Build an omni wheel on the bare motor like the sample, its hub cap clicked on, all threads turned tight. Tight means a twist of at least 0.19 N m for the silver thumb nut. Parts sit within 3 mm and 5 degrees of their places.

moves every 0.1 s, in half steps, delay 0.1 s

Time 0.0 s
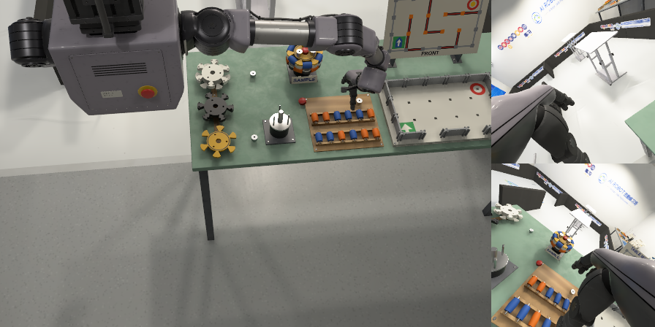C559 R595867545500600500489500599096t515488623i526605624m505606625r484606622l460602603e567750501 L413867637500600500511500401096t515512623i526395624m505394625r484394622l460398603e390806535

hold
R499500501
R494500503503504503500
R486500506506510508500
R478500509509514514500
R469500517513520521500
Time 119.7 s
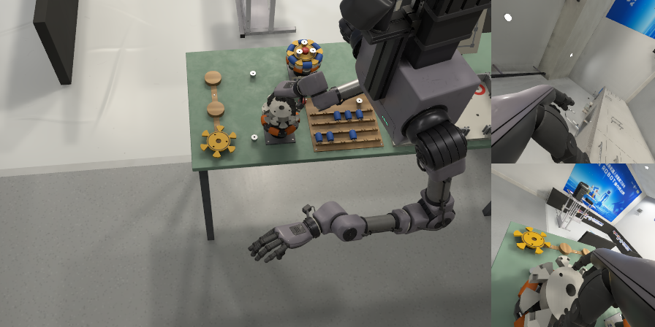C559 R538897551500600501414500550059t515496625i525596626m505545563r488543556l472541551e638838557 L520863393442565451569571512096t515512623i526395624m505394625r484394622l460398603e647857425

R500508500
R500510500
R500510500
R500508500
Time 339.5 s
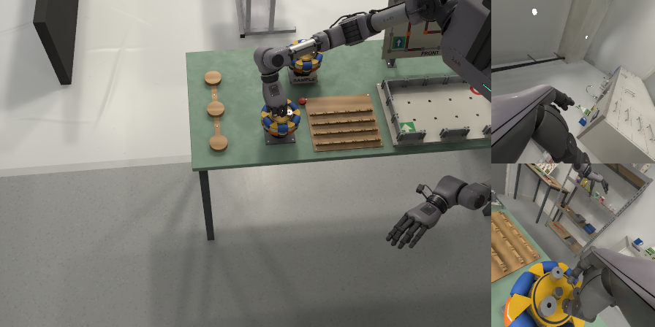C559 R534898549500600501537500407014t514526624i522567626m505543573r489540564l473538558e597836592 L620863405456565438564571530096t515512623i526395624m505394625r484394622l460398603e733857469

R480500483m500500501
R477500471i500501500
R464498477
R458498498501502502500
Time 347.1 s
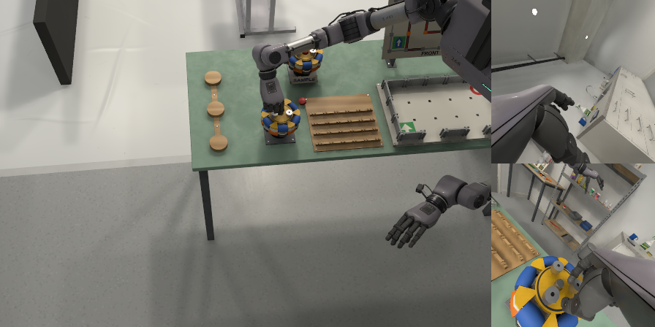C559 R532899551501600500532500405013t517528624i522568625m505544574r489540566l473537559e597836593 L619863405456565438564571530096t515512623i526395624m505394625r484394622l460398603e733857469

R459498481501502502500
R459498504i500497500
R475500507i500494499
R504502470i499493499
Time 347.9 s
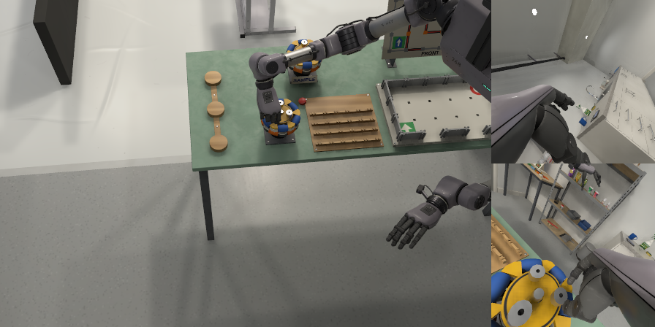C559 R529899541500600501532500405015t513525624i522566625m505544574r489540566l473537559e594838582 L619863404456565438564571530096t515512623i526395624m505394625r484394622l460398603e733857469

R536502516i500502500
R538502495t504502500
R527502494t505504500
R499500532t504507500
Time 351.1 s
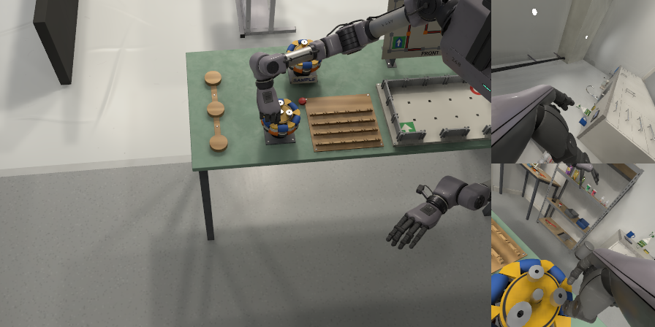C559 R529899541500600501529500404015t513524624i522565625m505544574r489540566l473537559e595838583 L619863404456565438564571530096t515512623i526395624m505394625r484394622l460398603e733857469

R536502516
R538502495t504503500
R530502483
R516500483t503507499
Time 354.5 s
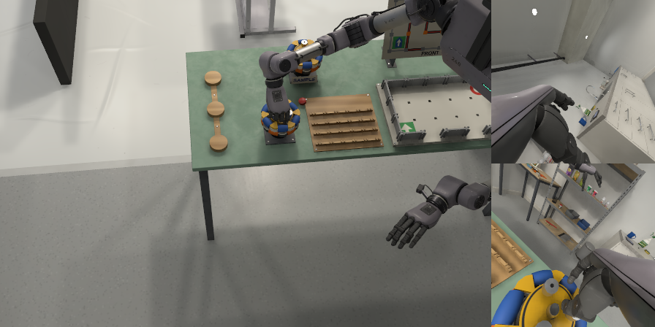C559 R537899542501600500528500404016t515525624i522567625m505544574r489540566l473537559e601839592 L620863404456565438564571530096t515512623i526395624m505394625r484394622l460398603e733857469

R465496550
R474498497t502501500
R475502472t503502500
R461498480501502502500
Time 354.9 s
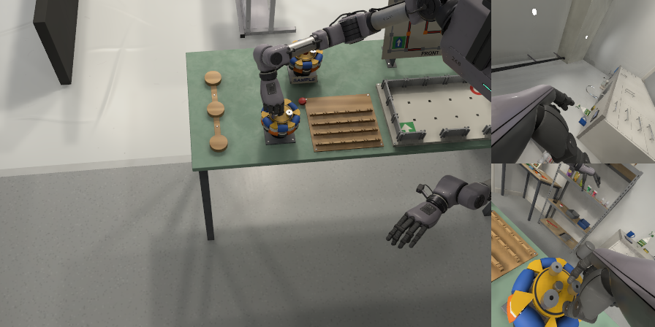C559 R532899549501600500528500404017t513524624i522568625m505544574r489540566l473537559e597836593 L620863405456565438564571530096t515512623i526395624m505394625r484394622l460398603e733857469

R457498504i500498500
R471500515i500495500
R498502480i499493499
R522504441
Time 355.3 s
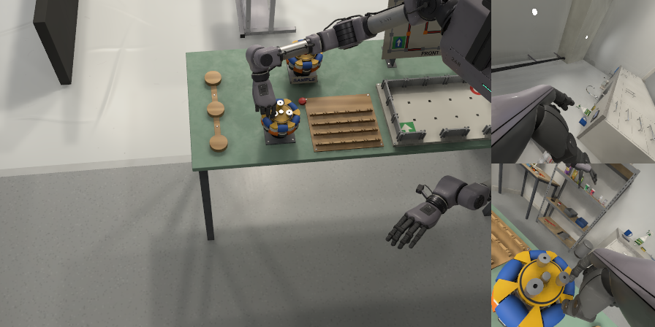C559 R524899548500600500527500404017t515525624i523571626m505544574r489540566l473537559e592835585 L619863404456565438564571530096t515512623i526395624m505394625r484394622l460398603e733857469

R532504453
R527502500i500501500
R526498526
R535500519499502498500t503500500
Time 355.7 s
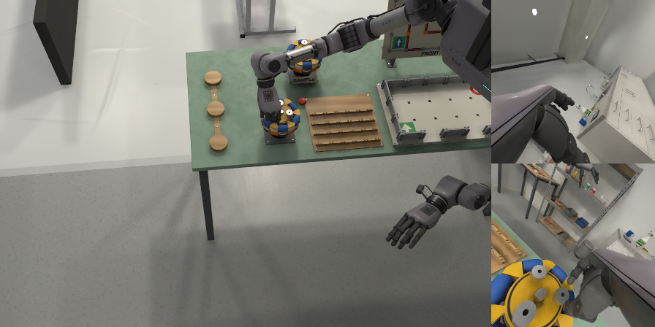C559 R529899543500600501528501404015t512525624i522566625m505544574r489540566l473537559e596838585 L619863404456565438563571530096t515512623i526395624m505394625r484394622l460398603e733857469

R539502497t504502500
R530502483
R509500503t502506499
R491498528
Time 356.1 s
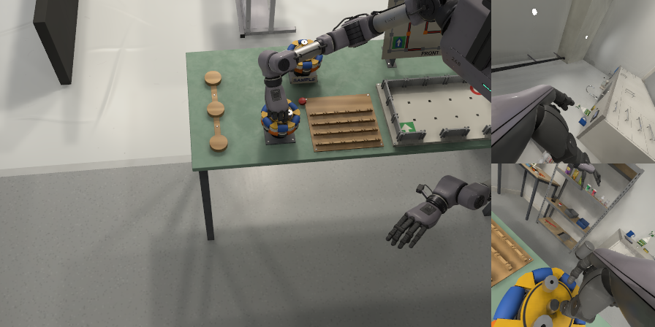C559 R536899543501600500527500404018t516523625i522567625m505544574r489540566l473537559e601839592 L619863405456565438564571530096t515512623i526395624m505394625r484394622l460398603e733857469

R472498527t500504499
R464500504t499500500
R474500491t499499500
R490500495
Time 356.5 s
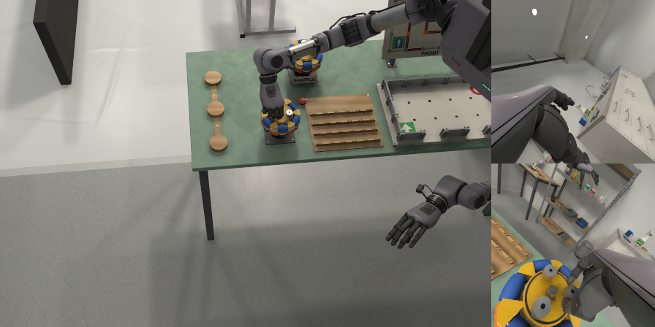C559 R531899546501600500527500404014t516527624i522567625m505544574r489540566l473537559e597837591 L619863404456565438564571530096t515512623i526395624m505394625r484394622l460398603e733857469

Rt499499500
hold
hold
hold
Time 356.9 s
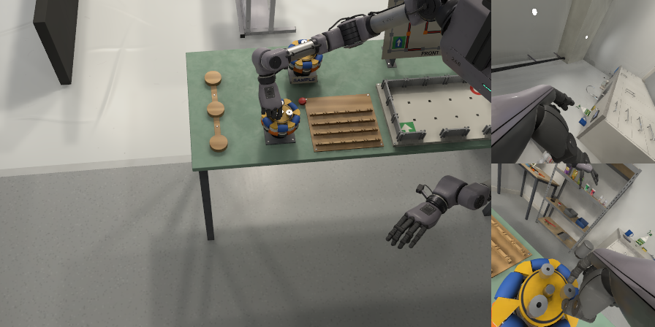C559 R530899546501600500527500404015t515526624i522567625m505544574r489540566l473537559e596837589 L619863405456565438564571530096t515512623i526395624m505394625r484394622l460398603e733857469

hold
Rt500502500i500497500
Rt500504500i500496500
Ri500496500
Rt500504500i500495500
Rt501505499i500494498
Rt502518495i499481493m500500497r500500497l500501498
Rt504530488i498471486l500500497
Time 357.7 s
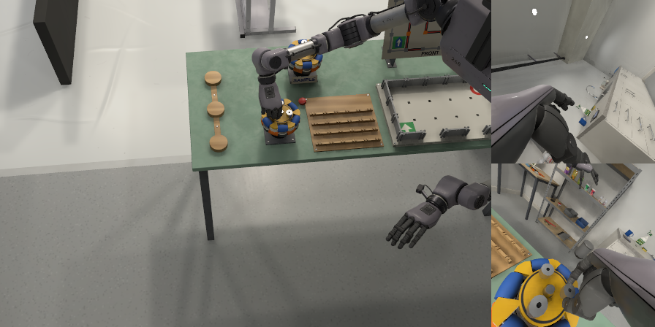C559 R530899546501600500527500404010t515528624i522563626m505544574r489540566l473537559e596837589 L619863404456565438564571530096t515512623i526395624m505394625r484394622l460398603e733857469

Rt504533486i497469484m500500497r500500497
R500498500500508500500t505533486i497468484m500500497r500500497l500500498
R498498501500524500500t506532486m500500497r500500497l500500498
R498498501501534502500m500500497l500500498
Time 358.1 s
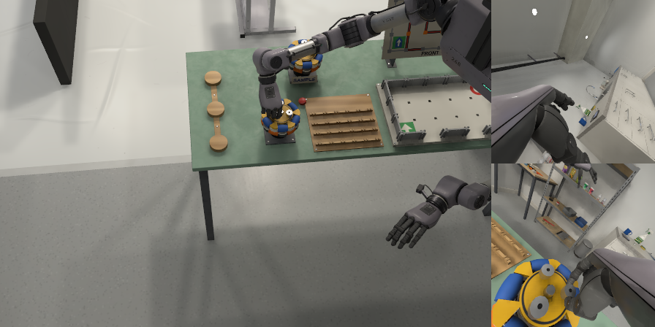C559 R531899546501600500523500403007t512531624i522562625m505544570r489540562l473538556e597837590 L619863405456565438564571530096t515512623i526395624m505394625r484394622l460398603e733857469

R498498501501538502500t509532486m500500497r500500497l500500498
R496498501498536501500
R497498503498532501500i497469483m500500497r500501497l500501498
R497498503501528502500
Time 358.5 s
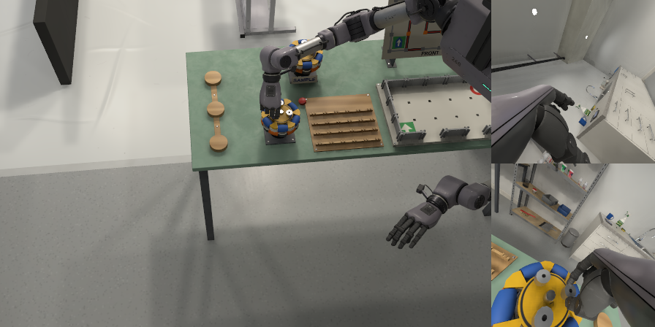C559 R531899546501600500497500400007t511531623i522562625m505544567r489541559l473538554e602837597 L620863404456565438564571530096t515512623i526395624m505394625r484394622l460398603e733857469

R498498501501526502500t510532486m500500497r500501498l500501498
R496498501500526500500
R497498503500528500500
R499498502501528502500t511532486m500501499r500501499l500501499
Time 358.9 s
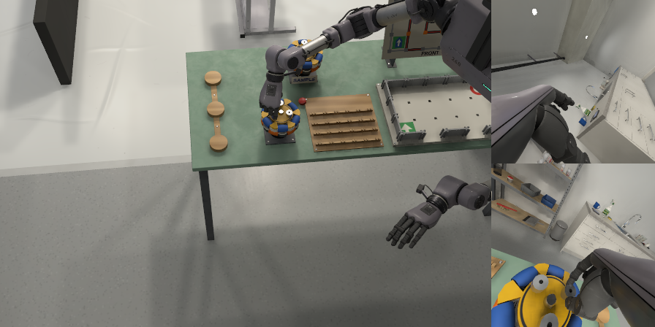C559 R531899546501600500478500402007t511531623i522561625m505544563r488542557l473539552e606837601 L620863404456565438564571530096t515512623i526395624m505394625r484394622l460398603e733857469

R499498502501526502500
R499500502500526500500
R497498503500528500500
R499498502500528500500
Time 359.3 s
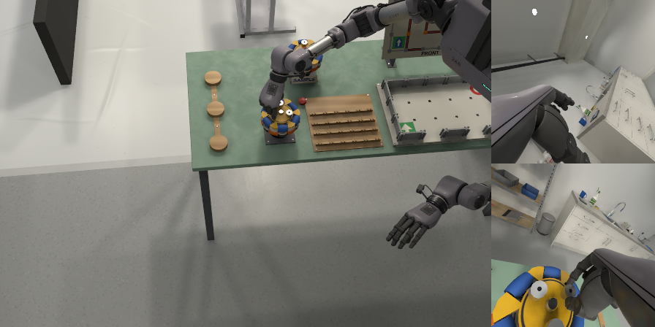C559 R531899546501600500460500408007t511531623i522562625m505545563r488543556l472540551e610838603 L620863404456565438564571530096t515512623i526395624m505394625r484394622l460398603e733857469

R499498502500528500500
R499498502500524500500t512533485i498468483l500501500
R499498502502516501500
R499498502502512501500
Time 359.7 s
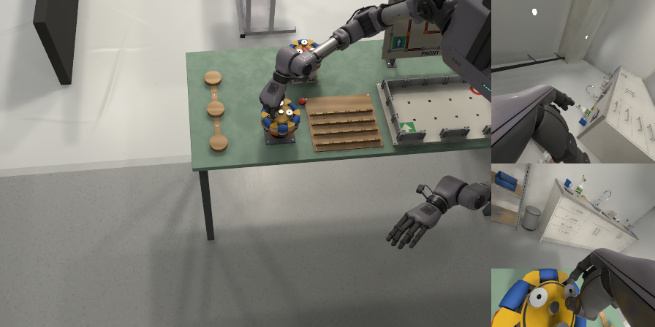C559 R531899546501600499445500417007t511531623i522562625m505545563r488543556l472540551e613839604 L620863404456565438564571530096t515512623i526395624m505394625r484394622l460398603e733857469

R499498502500510500500
R497498503500510500500
R497498503500510500500t514533485
R499498502500510500500
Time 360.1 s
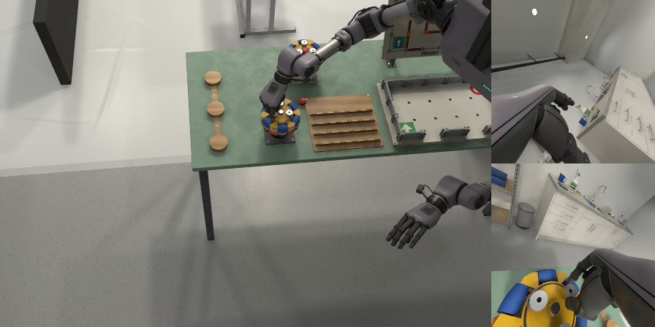C559 R531899546501600500439500421007t511531623i522561625m505545563r488543556l472541551e615840604 L620863404456565438564571530096t515512623i526395624m505394625r484394622l460398603e733857469

R499498502500510500500
R499500502502510499500
R499500502502510499500
R499498502500510500500
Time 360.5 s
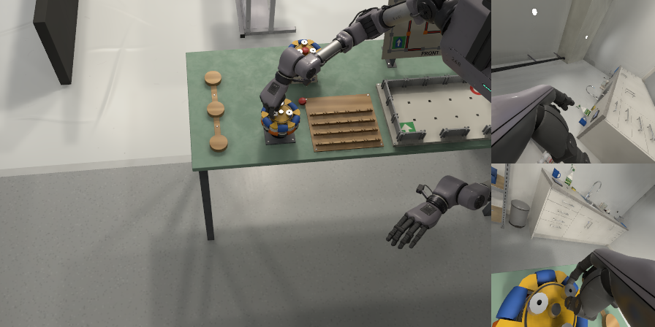C559 R531899546501600500434500425007t512531624i522562625m505545563r488543556l472541551e616840604 L619863404456565438564571530096t515512623i526395624m505394625r484394622l460398603e733857469

R499498502500510500500
R501500502500510500500
R502500501500510500500
R506500498500510500500
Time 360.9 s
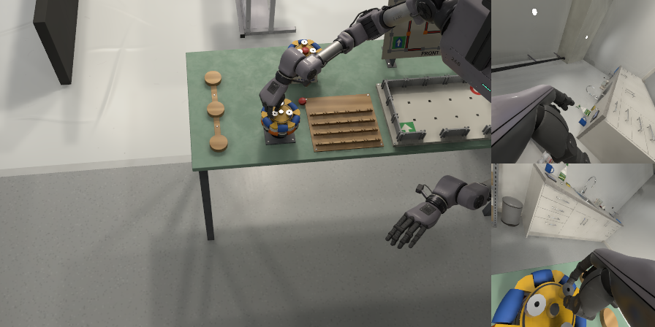C559 R530899547500600499430500429007t515531624i522562625m505545563r488543556l472541551e617841603 L619863405456565438564571530096t515512623i526395624m505394625r484394622l460398603e733857469

R505500496500510500500
R505500496499510498500
R505500496499510498500
R505500496499514498500
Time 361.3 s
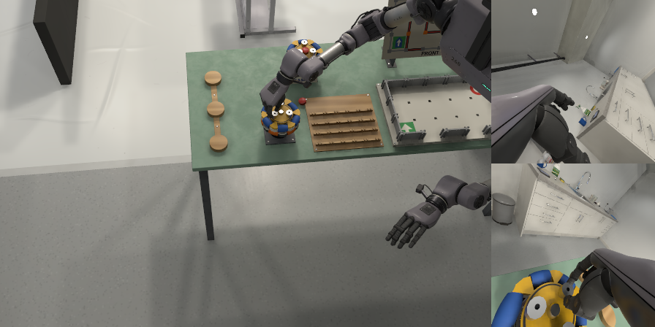C559 R530899547500600500425500434007t514531624i522561625m505545563r488543556l472541551e618842603 L619863405456565438564571530096t515512623i526395624m505394625r484394622l460398603e733857469

R507500496500520500500
R507500496500524500500
R507500496499526498500
R505500496499528498500
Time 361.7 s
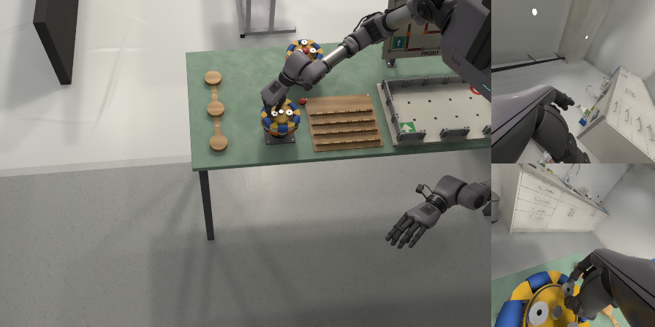C559 R530899547500600500417499445006t513532623i522561625m505545563r488543556l472541551e621844601 L619863405456565438564571530096t515512623i526395624m505394625r484394622l460398603e733857469

R505500496499528498500
R505500496500524500500t514532485
R505500496500518500500
R503500497502512499500
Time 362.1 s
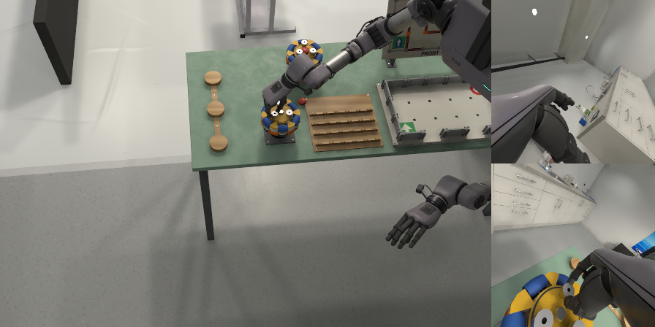C559 R530899547500600499408500460007t514531624i522562625m505545563r488543556l472541551e623847598 L619863405456565438564571530096t515512623i526395624m505394625r484394622l460398603e733857469

R501500498501510498500
R501500498499510498500
R502500499500510500500
R502500499500510500500
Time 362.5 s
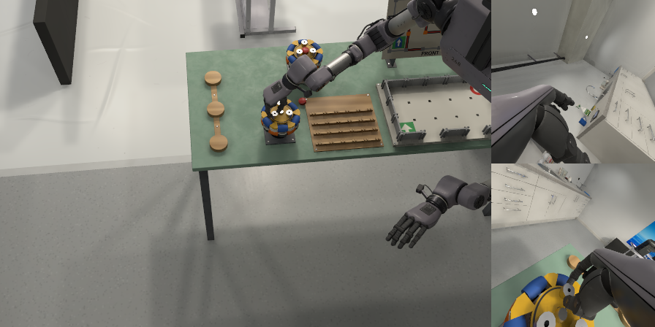C559 R530899547500600499406500466007t515531624i522562625m505545563r488543556l472541551e624848596 L619863405456565438564571530096t515512623i526395624m505394625r484394622l460398603e733857469

R502500499500510500500
R502500499500510500500
R502500499500512500500
R502500499500512500500
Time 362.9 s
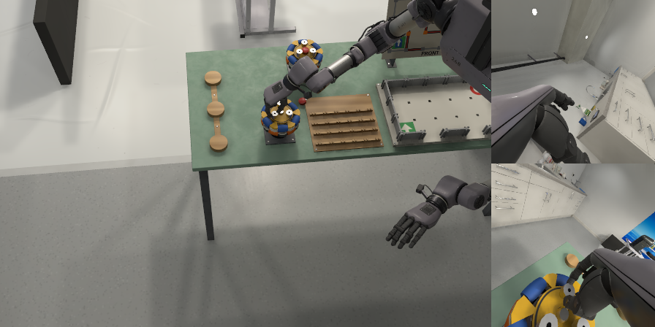C559 R531899547500600499404500472007t515531624i522562625m505545563r488543556l472541551e625849595 L619863405456565438564571530096t515512623i526395624m505394625r484394622l460398603e733857469

R500500500500498500500
R500500500
hold
hold
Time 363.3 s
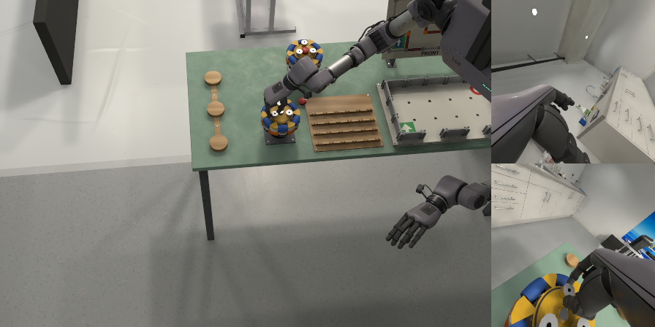C559 R531899547500600499404500472007t515531624i522562625m505545563r488543556l472541551e625849595 L619863405456565438564571530096t515512623i526395624m505394625r484394622l460398603e733857469

hold
R500500500500510500500
R502500499500518500500
R502500499500520500500
R502500499500520500500
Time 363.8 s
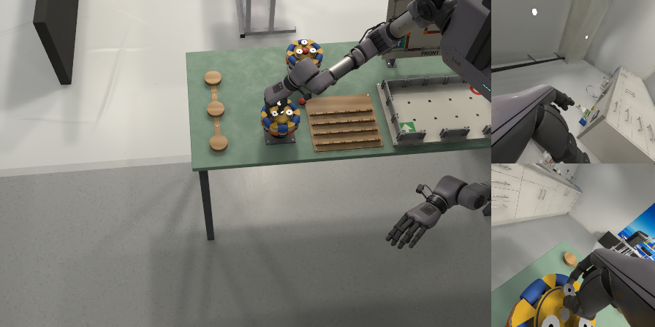C559 R531899547500600499402500479007t515531624i522562625m505545563r488543556l472541551e626850593 L619863405456565438564571530096t515512623i526395624m505394625r484394622l460398603e733857469

R500500500500516500500
R500500500500510500500
R500500500500508500500
R500500500500500500500
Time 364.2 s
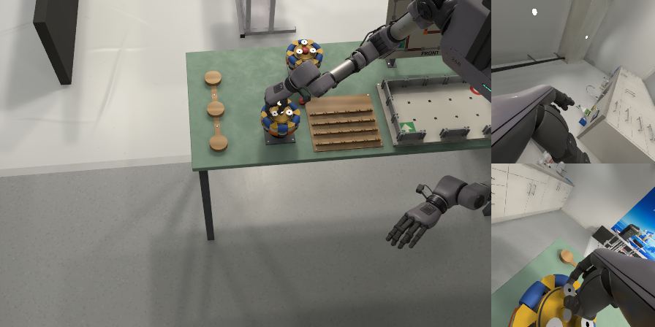C559 R531899547500600499401499487007t514531624i522562625m505545563r488543556l472541551e627851591 L619863405456565438564571530096t515512623i526395624m505394625r484394622l460398603e733857469

hold
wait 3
Rt510527489i498473487
Rt504511497i499489496
Rt500499500i500501500
